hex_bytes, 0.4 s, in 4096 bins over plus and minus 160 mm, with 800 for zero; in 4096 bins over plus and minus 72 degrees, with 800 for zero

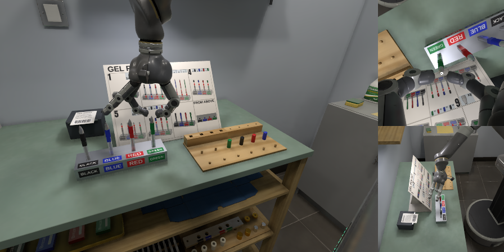R -105 237 522, -5 100 1, -100 -5 7, 19, tips 0 -23 158, 30 125 157, 0 20 160, -30 125 157. Camera 389, 1 46 89, 100 -3 0

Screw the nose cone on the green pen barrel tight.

7FF7FB8C3800800800DFC800800800800800800800800800800800800
